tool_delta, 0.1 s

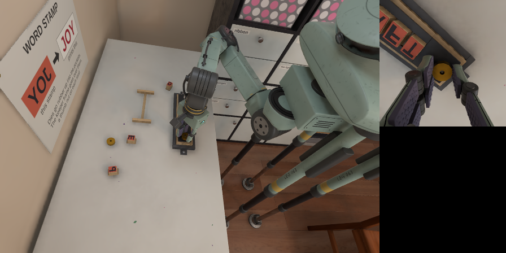R 100 605 402, 0 100 0, 69 0 -73, 25. Base. Camera 658, 15 80 58, 98 -18 0

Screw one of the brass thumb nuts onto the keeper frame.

R500500503500500500490 B500500500
